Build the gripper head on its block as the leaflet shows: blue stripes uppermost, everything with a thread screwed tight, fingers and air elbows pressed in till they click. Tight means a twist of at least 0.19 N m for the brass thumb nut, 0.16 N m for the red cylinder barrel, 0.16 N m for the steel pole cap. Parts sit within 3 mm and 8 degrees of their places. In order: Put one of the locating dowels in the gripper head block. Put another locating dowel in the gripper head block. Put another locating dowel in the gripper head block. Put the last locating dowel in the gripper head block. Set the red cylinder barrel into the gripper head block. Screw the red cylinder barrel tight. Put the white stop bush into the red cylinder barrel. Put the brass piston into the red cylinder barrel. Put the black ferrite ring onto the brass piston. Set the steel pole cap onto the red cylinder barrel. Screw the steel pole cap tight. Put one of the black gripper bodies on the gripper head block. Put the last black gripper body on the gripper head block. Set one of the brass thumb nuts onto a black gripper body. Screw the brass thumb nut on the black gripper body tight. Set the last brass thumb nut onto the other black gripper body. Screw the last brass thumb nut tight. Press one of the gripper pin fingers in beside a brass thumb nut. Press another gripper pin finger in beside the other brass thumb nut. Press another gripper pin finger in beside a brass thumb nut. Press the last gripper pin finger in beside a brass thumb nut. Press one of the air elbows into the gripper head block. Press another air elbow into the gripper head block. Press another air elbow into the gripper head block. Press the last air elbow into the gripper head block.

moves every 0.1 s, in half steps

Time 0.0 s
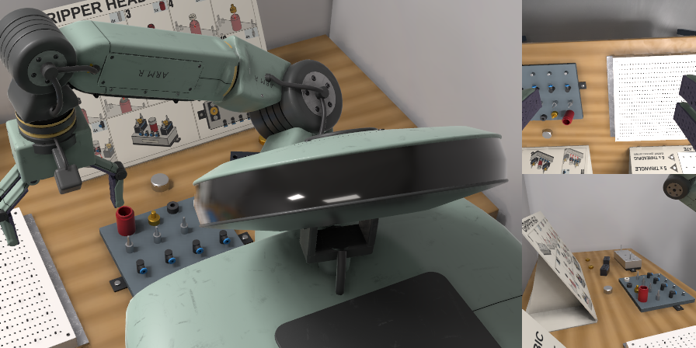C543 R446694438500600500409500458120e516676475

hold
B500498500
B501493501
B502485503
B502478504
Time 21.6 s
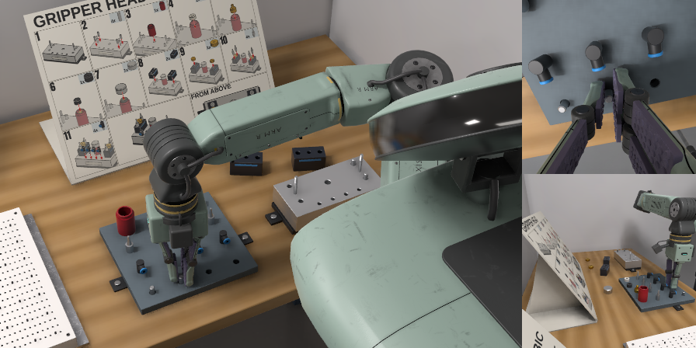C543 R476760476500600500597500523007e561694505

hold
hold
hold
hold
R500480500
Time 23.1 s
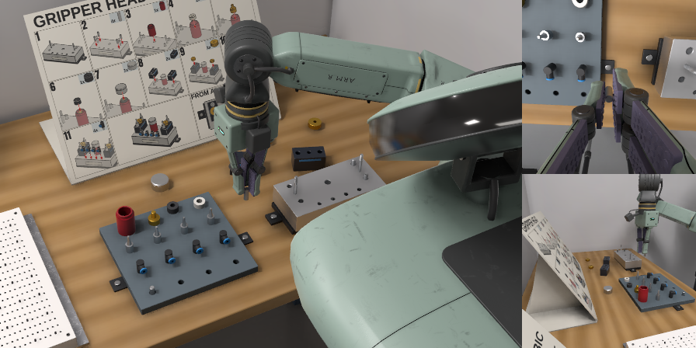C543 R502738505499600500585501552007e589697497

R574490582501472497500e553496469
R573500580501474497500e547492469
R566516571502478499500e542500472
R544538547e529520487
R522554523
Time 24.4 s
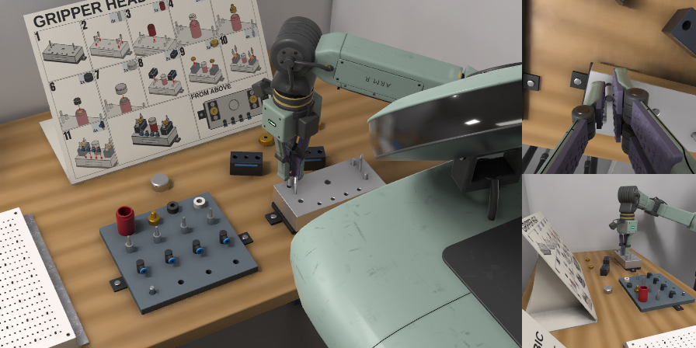C543 R518748522500600500575500566007e602701491

R498506501
R500510500
R500510500
R500510500
R500510500
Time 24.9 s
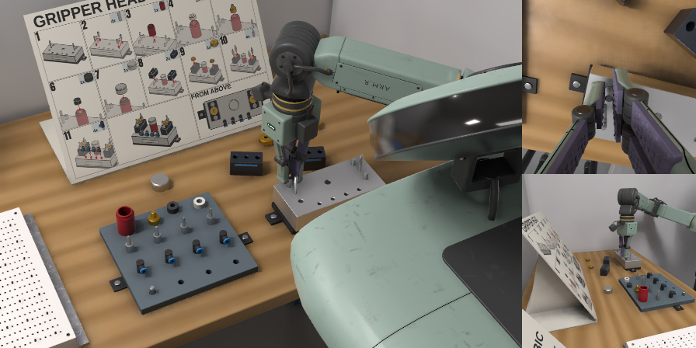C543 R518751522500600500575500566007e602702491

R500510500
R500508500500498500511
hold
R500502500500500500500
hold
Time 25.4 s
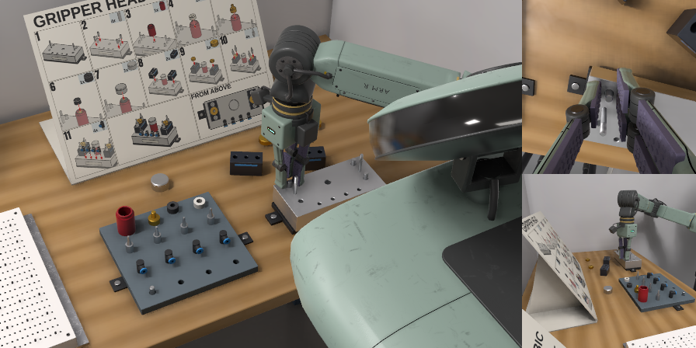C543 R518752522500600500574500567018e602703491

hold
hold
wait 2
R500480500
R497458499
R491432492
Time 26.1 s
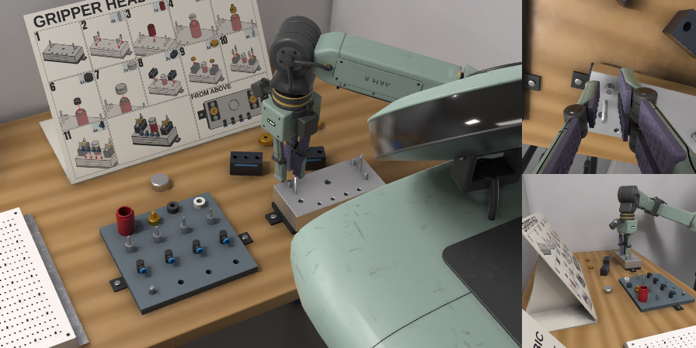C543 R518746522500600500574500567018e602701491

R484420482
R462442458500506500500
R438476436500514500500
R426502425500518500500
R425516423498520501500
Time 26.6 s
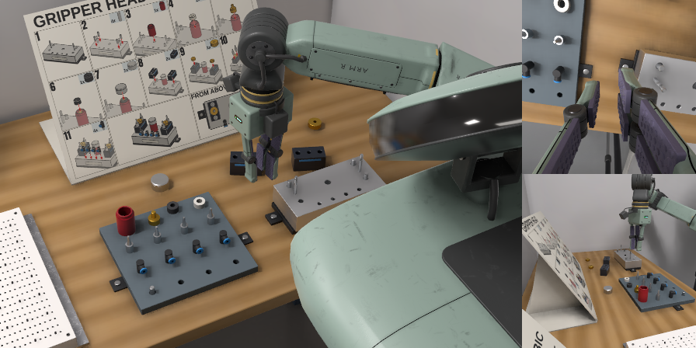C543 R504737508500600501581499559018e594691493

R428522424498520501500
R427524422498522501500e438498530
R427526422498524501500e430514537
R429526426498522501500e427510534
R428524424500522500500e417516535
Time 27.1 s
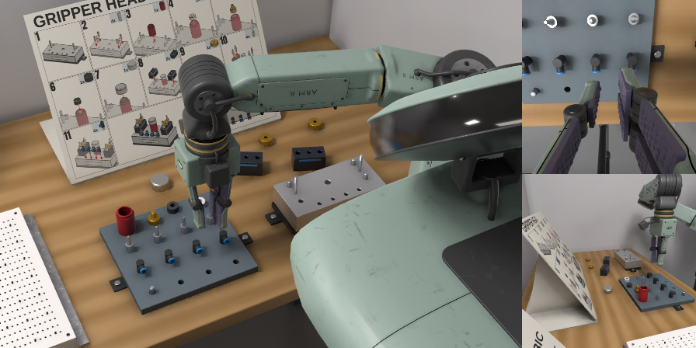C543 R485744487501600500591499541018e576689500

R425524423501522502500e410510528
R429526426499520503500e411502517
R432526429498518501500e407516519
R447530443500516500500e421526516
R460536458501512502500
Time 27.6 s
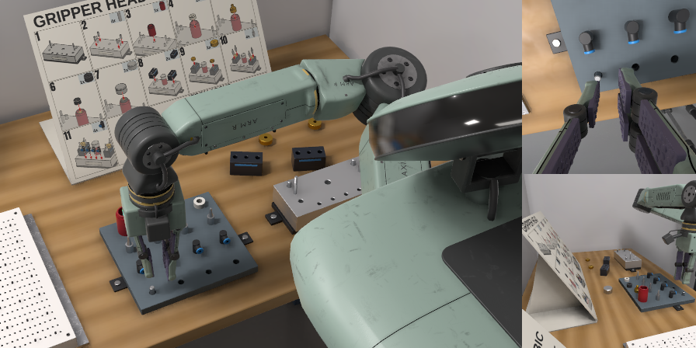C543 R468751469501600500597499525018e551693506

R478532477501506502500
R493526492
R500514500
hold
hold
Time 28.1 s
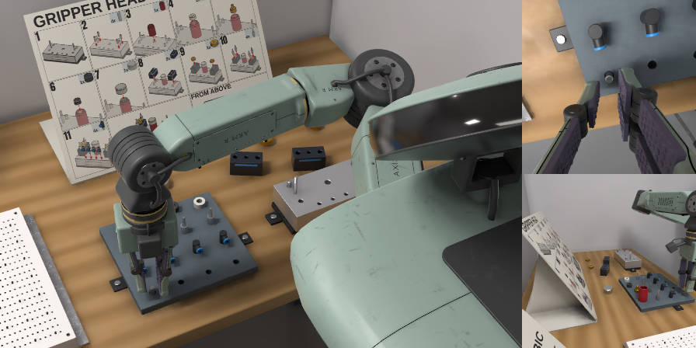C543 R466756467500600500597500523018e547695506

R500510500
R501522502
R501522502
R500516500
hold
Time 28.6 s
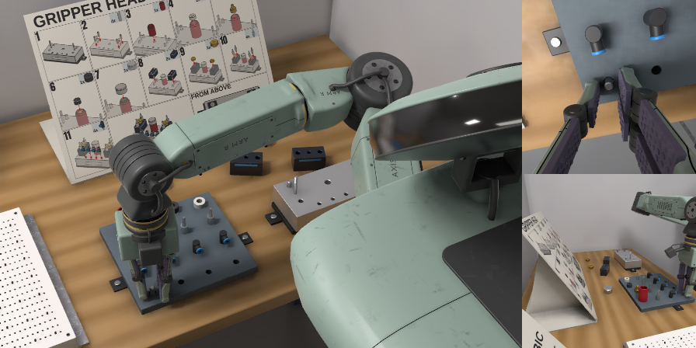C543 R466760467500600500597500523018e547696507

R500504500
hold
R500500500498500501482
hold
hold
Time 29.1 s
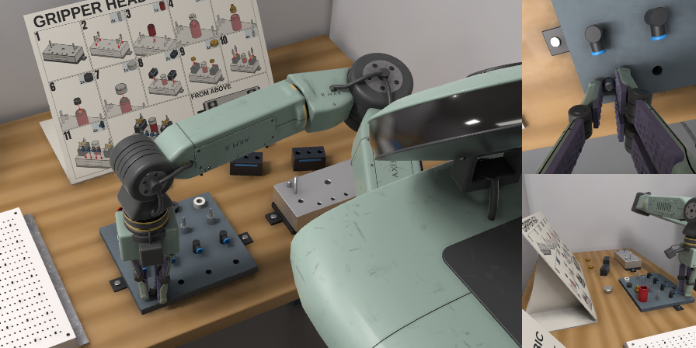C543 R466761467500600500597500523008e547697507

hold
hold
hold
hold
hold
R500480500
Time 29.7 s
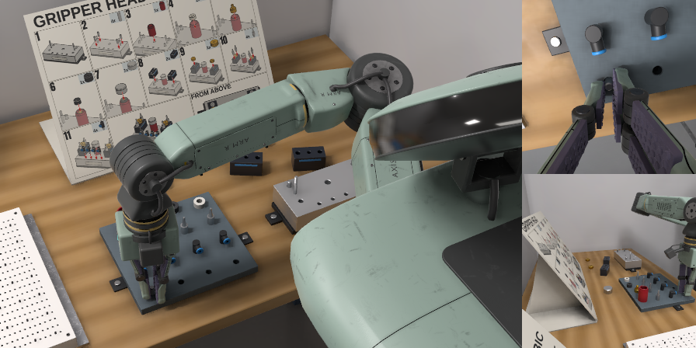C543 R466761467500600500597500523007e547697507

R503458501
R511434509
R525422519
R549432535e560486492
R571454551e584504493
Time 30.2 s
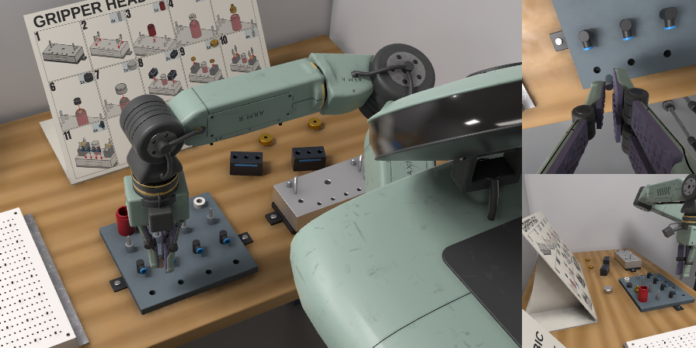C543 R472744471499600500597501523007e556691505

R582472562e598516490
R585482563e598520486
R585488563e595522481
R587490565e593524475
R587492565e591506463
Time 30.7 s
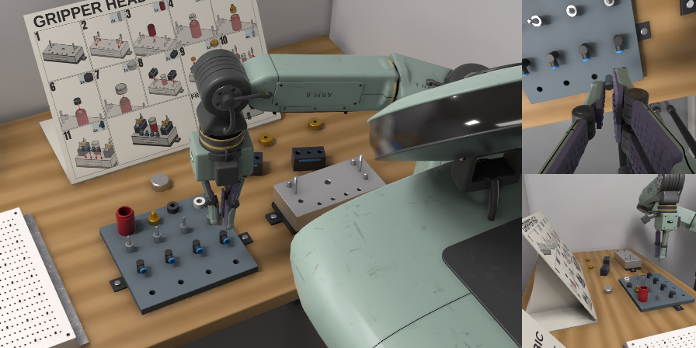C543 R494739488499600499597501523007e582697501

R588492567e590492453
R585490563e579494452
R587494563e575488445
R584504562e566496450
R579516557
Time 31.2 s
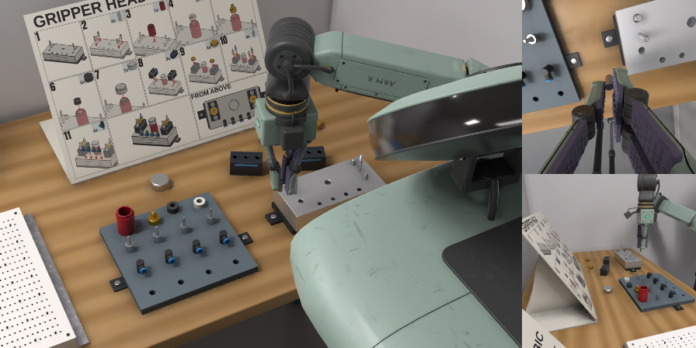C543 R517738505500600499597501523007e604696487

R550538539
R522552518
R506546505
R501532502
R500514500
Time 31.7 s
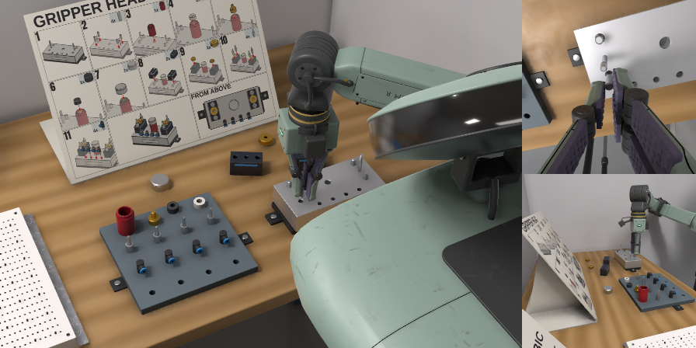C543 R524748511500600499597500523007e609702485

hold
R500500500
hold
hold
R500502500
R500504500
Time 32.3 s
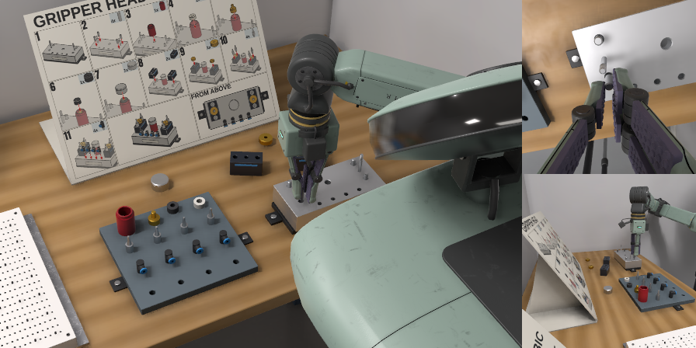C543 R524749511500600499597500523007e610702485

R500506500
R500508500
R500512500
R500512500
R500512500
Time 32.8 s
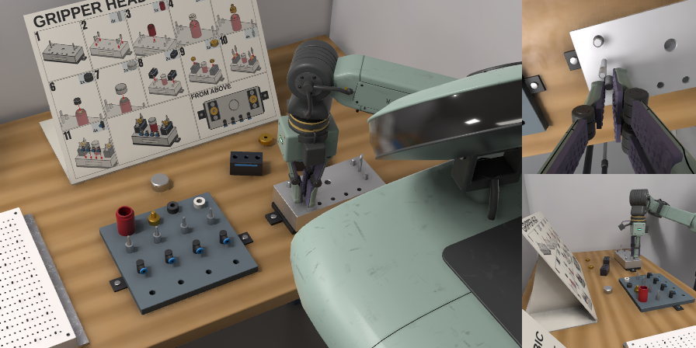C543 R524751511500600500597500523007e610704485

R500510500500502500511
R500506500
R500502500500500500500
hold
hold
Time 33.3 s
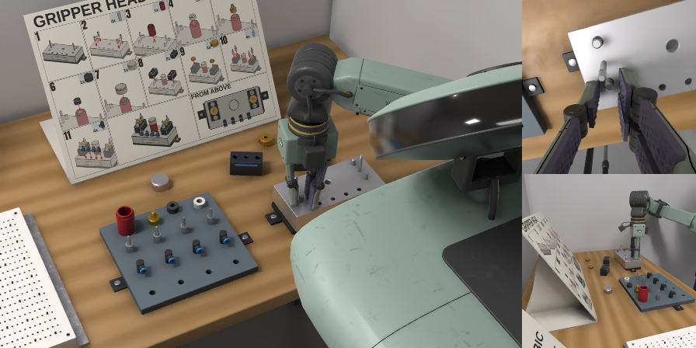C543 R524753511500600500597500523018e610704485

hold
R500482500
R500460500
R493434498
R480420498500498500500
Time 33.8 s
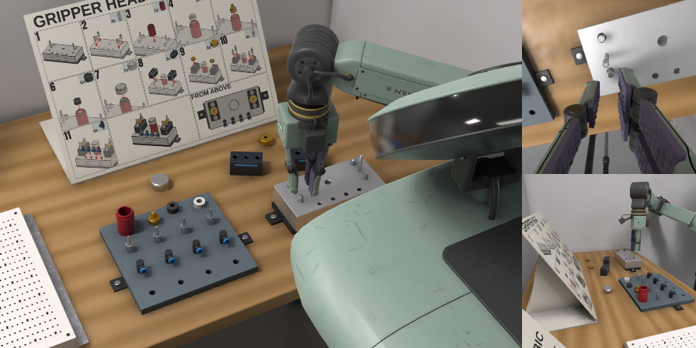C543 R523742511500600500597500523018e609700485

R450436493500484500500
R417464490500470500524
R400490489500460500500
R395502487500454500500
R397510486500450500500e407508552
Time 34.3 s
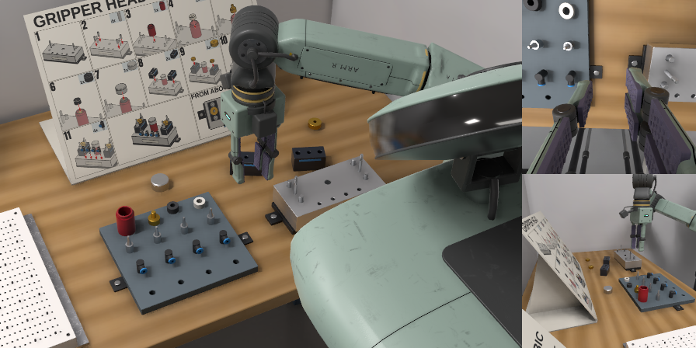C543 R500736508500600500585500553037e590694496

R398512488501446502500e404514547
R398514488501446502500e404516541
R397516486501444502500
R400516488501446502500
R398514488501448502500
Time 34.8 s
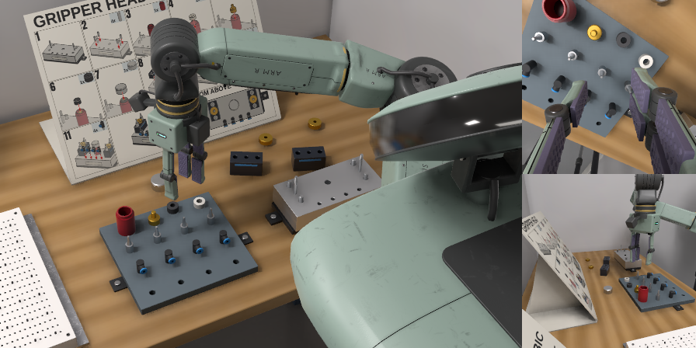C543 R473739504500600499548500588042e563697506

R400514488503450501500
R406518488503454501500
R424526490501462502500
R444532495501472502500
R470532497501484502500
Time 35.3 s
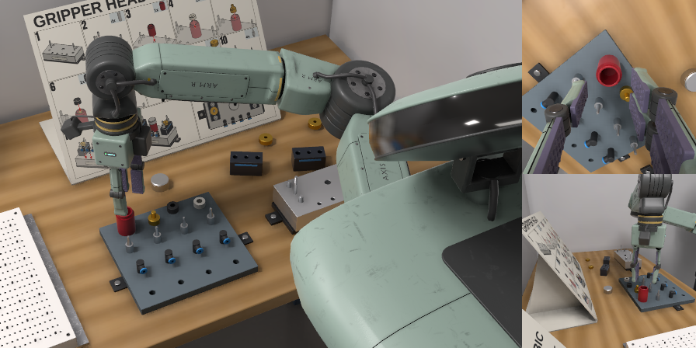C543 R452746501501600500515500599042e541701508

R492524500
R500514500
hold
hold
hold
R501518502
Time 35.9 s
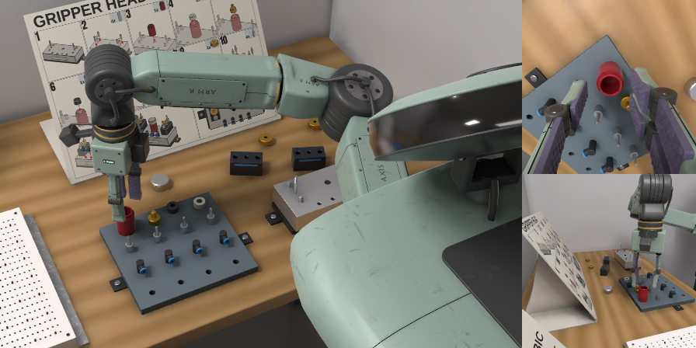C543 R452748501500600500514500599042e541702508

R501538504
R501542502
R500530500
R502516499
hold
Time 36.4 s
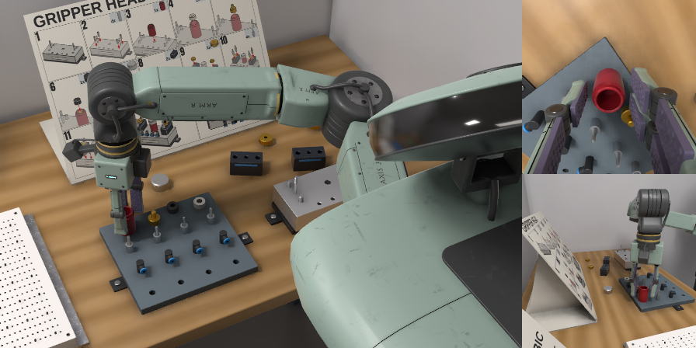C543 R452756501500600500514500599042e541706509

hold
R500500500500500500460
R500500500500500500460
R500500500500500500460
R500498500500500500463
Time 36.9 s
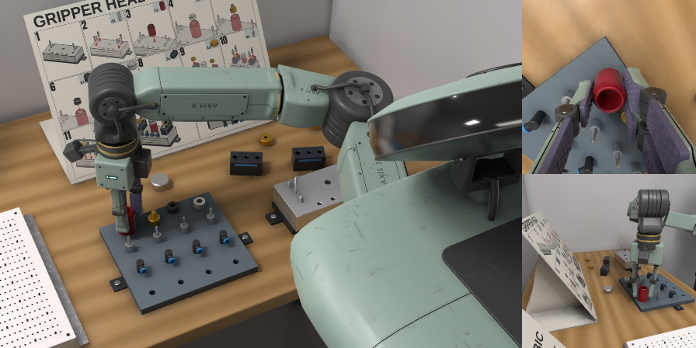C543 R452756501500600500514500599029e542706509

hold
hold
hold
hold
R500480500
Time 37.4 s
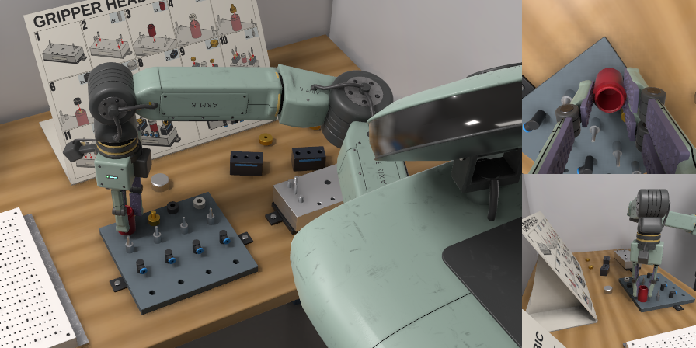C543 R452756501500600500514500599028e542706509

R503458501500498500500
R523444505500488500500
R548442512500478500500
R564454518500464500500e559470494
R573470519499454498500e571476492
